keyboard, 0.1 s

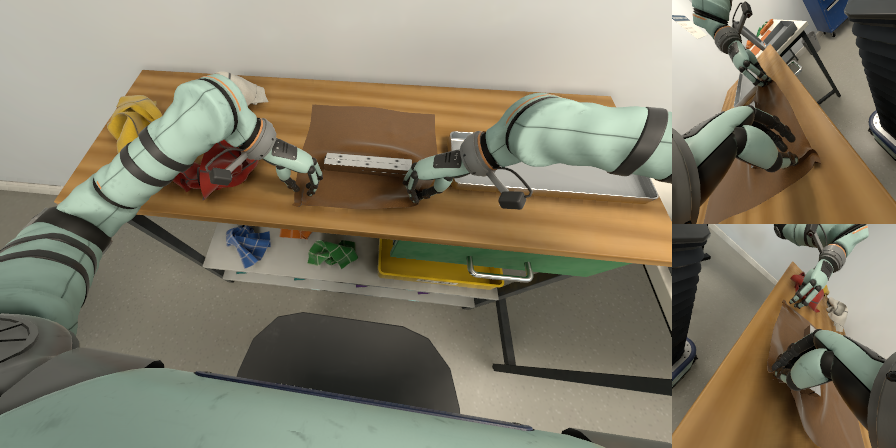R 147 423 258, -3 100 -6, -94 -1 33, 0, tips 12 41 102, 19 44 104, 3 46 104. L -74 426 282, 2 100 -4, -100 2 -4, 12, tips 9 -27 105, 21 -52 105, 3 -51 106. Base. Head 8 55. Camera 1314, -2 90 43, 100 2 0

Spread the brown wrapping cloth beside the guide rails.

L> a1 f1 s1 e1 z4 thumb 1 -4 0 index 0 3 0 middle 0 4 0
